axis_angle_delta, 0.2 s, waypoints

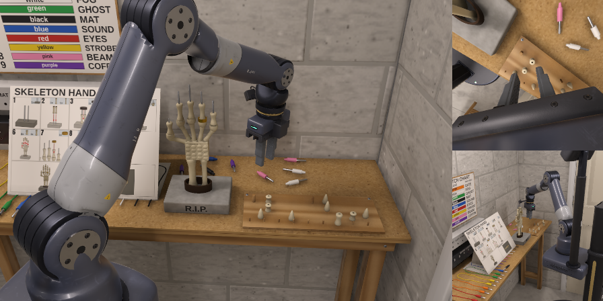R 534 -216 146, 2 6 -100, 92 -40 -1, 31. Base. Camera -329 -404 674, 82 28 -50, 31 -95 -1

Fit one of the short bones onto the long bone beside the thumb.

position: 0.1 -1.1 -5.1; rotation: -0.50 0.17 -0.85 4.7
base: 0.0 0.0 0.0
